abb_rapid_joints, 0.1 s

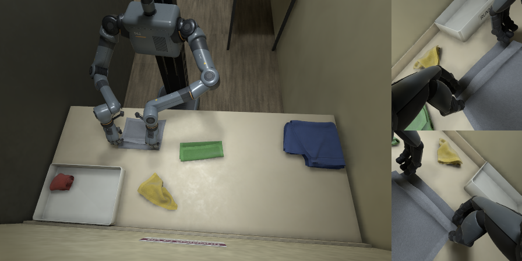R joints 37 30 -34 94 36 -87 30, 616 -136 70, -26 -5 -96, 94 21 -27, 25, tips 17 26 124, 25 68 125, 6 68 124, -14 68 121. L joints 69 47 -79 99 58 -68 68, 601 66 68, -27 2 -96, -96 7 27, 24, tips 17 -27 124, 25 -67 125, 6 -68 125, -14 -68 121. Torso joints 641. Base. Camera 970 420 1196, -37 -10 -92, -16 99 -4
T_ROB_R: MoveAbsJ [37.4,30.5,-33.6,93.8,36.5,-87.0,30.2], vmax, fine, tool0;
T_ROB_R: g_MoveTo 25.1;
T_ROB_R: Set_thumb [16.7,26.0,123.5];
T_ROB_R: Set_index [25.4,67.6,124.5];
T_ROB_R: Set_middle [5.6,67.6,124.4];
T_ROB_R: Set_ring [-14.4,67.8,120.8];
T_ROB_L: MoveAbsJ [68.5,46.9,-78.9,98.8,58.1,-67.9,68.4], vmax, fine, tool0;
T_ROB_L: g_MoveTo 24.1;
T_ROB_L: Set_thumb [16.9,-26.8,123.6];
T_ROB_L: Set_index [25.3,-67.0,124.6];
T_ROB_L: Set_middle [5.6,-67.8,124.6];
T_ROB_L: Set_ring [-14.4,-67.9,121.1];
Set_torso [641.2];
Set_base [0.0,0.0,0.0];

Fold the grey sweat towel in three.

T_ROB_R: MoveAbsJ [39.9,28.9,-34.4,88.2,37.5,-86.1,28.8], vmax, fine, tool0;
T_ROB_R: g_MoveTo 24.3;
T_ROB_R: Set_thumb [16.7,26.6,123.5];
T_ROB_R: Set_index [25.4,67.9,125.0];
T_ROB_R: Set_middle [5.6,67.3,124.5];
T_ROB_R: Set_ring [-14.6,68.2,120.8];
T_ROB_L: MoveAbsJ [68.8,44.3,-78.8,93.4,61.1,-67.5,64.9], vmax, fine, tool0;
T_ROB_L: g_MoveTo 24.0;
T_ROB_L: Set_thumb [17.0,-26.2,123.4];
T_ROB_L: Set_ring [-14.6,-68.3,121.2];
